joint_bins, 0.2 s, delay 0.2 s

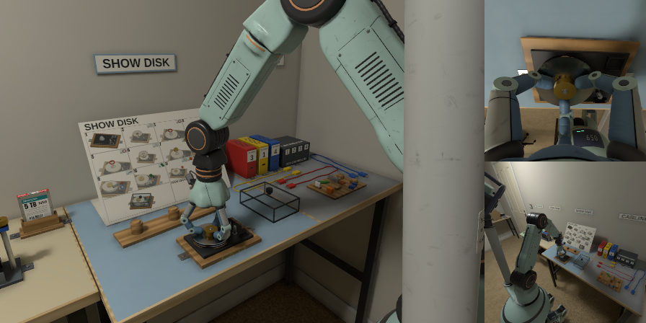R joints -17 24 111 -6 36 139, 418 132 37, 1 -1 -100, -46 -89 0, 36, tips 0 -27 132, 22 12 132, -23 12 132. Torso joints 212. Base. Camera -146 457 464, 75 -56 -35, -60 -80 0

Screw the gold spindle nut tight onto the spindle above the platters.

128 128 128 128 127 46 67 128 128 128 128 128 128 128 128 128 128 128 128 128
